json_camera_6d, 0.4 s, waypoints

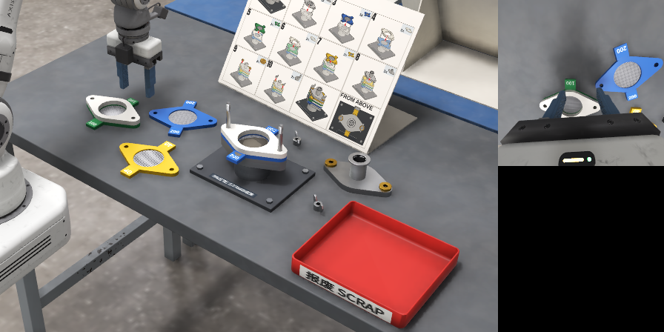R -242 -171 1785, -2 81 59, 86 32 -40, 59. Base. Camera 978, 2 -81 -59
{"arm": {"position": [-0.242, -0.171, 1.785], "rotation": [0.510, -0.498, 0.702, 0.860, 0.318, -0.399], "gripper": 0.059}, "base": [0.000, 0.000, 0.000]}

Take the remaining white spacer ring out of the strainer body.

{"arm": {"position": [-0.158, -0.167, 1.692], "rotation": [0.073, -0.585, 0.808, 0.997, 0.060, -0.047], "gripper": 0.098}, "base": [0.000, 0.000, 0.000]}
